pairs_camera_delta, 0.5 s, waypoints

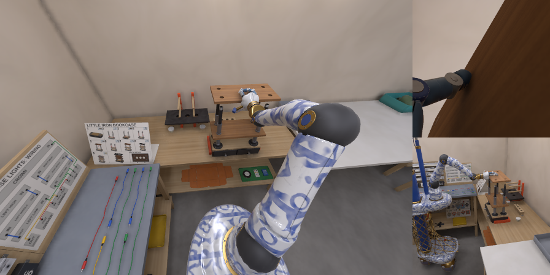R 213 -259 779, -10 -70 70, 1 -71 -71, 6, tips 0 -19 146, 4 5 145, -5 5 144. Base. Head -6 46. Camera 1608, 0 -70 -72

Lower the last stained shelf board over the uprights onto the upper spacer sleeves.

position x=+2 y=+23 z=+21 grip=+30 thumb thumb_x=+0 thumb_y=+33 thumb_z=-21 index index_x=-33 index_y=-22 index_z=-37 middle middle_x=+32 middle_y=-21 middle_z=-35
